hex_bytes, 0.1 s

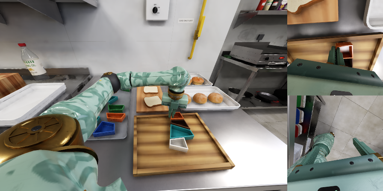R 398 215 -186, 0 100 0, 63 0 -77, 110. L 143 377 378, 1 100 -1, 97 -1 -24, 3. Base. Head 50 34. Camera 1302, 0 56 83, 100 0 0

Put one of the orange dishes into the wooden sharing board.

8008008008008008000008037FB818800800800FFF800800800800800
